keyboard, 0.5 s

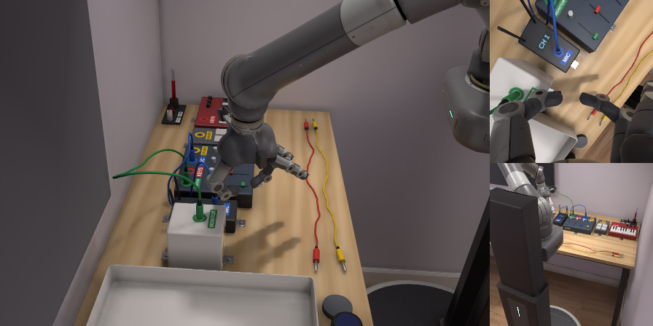R 25 620 878, 1 97 23, 87 -12 47, 28, tips 0 -27 158, 30 124 157, 0 24 160, -30 124 157. Base. Camera 1564, 2 54 84, 100 -4 0

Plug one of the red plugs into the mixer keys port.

> d85 f2 s26 k4 e16 l2 x1
